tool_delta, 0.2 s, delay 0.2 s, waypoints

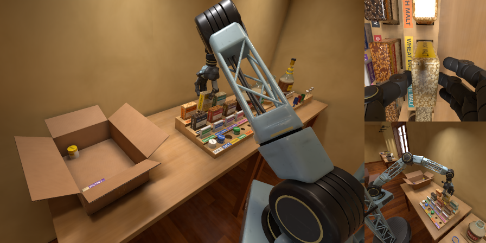R 172 479 1060, -1 100 1, -60 -1 80, 35, tips 0 -31 177, 30 38 178, 0 27 180, -30 38 178. Base. Camera 667, 3 54 84, 100 -5 0

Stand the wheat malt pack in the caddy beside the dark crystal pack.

R507500520500491500485t500510497i500500500m500486496r500500500 B500500500
